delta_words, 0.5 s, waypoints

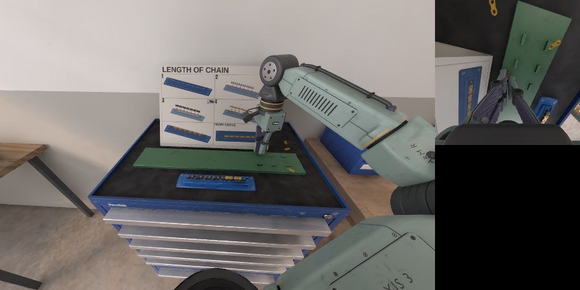R 154 316 395, 0 100 -2, 18 -2 -98, 1. Base. Head -1 37. Camera 353, 0 60 80, 100 0 0

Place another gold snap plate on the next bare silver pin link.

R left 51 down 3 near 6 tipaway 1 close 1 B500500500
